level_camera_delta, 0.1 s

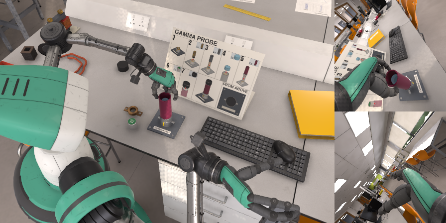R 232 581 262, 98 -17 2, 0 -10 -99, 96, tips 15 -12 123, 21 106 124, 4 106 125, -13 107 122, -28 104 102. L -36 846 759, 0 100 -1, -99 0 15, 38, tips 15 -10 124, 15 -84 126, 6 -43 74, -10 -41 63, -21 -38 58. Base. Camera 1019, -3 78 63, 100 4 0

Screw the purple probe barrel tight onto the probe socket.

R500500500 L501500499500448501499t499500500i500500500m500500501r500500501l500500501 B500500500
